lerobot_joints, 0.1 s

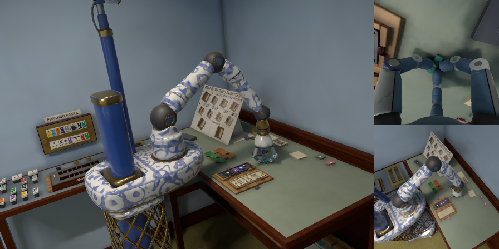R joints -3 53 -23 103 37 32 -34, 507 -118 8, 0 0 -100, 99 -16 0, 13, tips 0 -16 133, 11 8 131, -11 8 132. Torso joints 583. Base. Camera -507 -1152 760, 48 81 -34, 83 -54 -13
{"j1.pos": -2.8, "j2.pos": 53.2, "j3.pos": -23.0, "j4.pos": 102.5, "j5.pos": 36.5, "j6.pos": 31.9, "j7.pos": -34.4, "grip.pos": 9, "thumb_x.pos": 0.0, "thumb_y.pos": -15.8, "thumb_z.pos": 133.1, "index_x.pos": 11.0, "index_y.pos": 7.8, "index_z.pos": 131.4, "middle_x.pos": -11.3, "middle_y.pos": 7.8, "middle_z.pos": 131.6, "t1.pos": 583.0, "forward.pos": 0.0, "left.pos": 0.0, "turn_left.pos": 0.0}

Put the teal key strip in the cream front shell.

{"j1.pos": -2.9, "j2.pos": 52.8, "j3.pos": -23.1, "j4.pos": 102.6, "j5.pos": 36.3, "j6.pos": 32.2, "j7.pos": -34.4, "grip.pos": 0, "thumb_x.pos": 0.0, "thumb_y.pos": -12.3, "thumb_z.pos": 131.0, "index_x.pos": 10.6, "index_y.pos": 5.5, "index_z.pos": 130.8, "middle_x.pos": -10.8, "middle_y.pos": 5.5, "middle_z.pos": 130.8, "t1.pos": 583.0, "forward.pos": 0.1, "left.pos": -0.1, "turn_left.pos": 0.0}
